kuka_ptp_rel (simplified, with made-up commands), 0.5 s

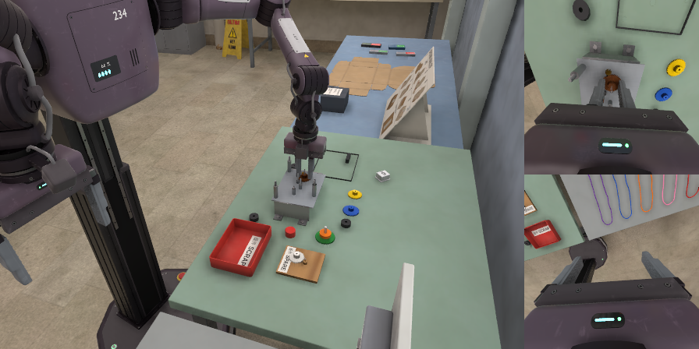R joints -17 127 18 114 -72 31 131, 417 -358 360, 0 0 -100, 0 -100 0, 110. L joints 80 58 -109 96 -62 -8 50, 441 307 70, 0 0 -100, 98 21 0, 24. Torso joints 866. Base. Camera 845 -512 711, -46 68 -58, 85 53 -5

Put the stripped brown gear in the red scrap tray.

L: PTP_REL {A1 0.34, A2 0.27, A3 0.23, A4 0.54, A5 -0.54, A6 0.02, A7 0.27}
L: GRIP(0.0)
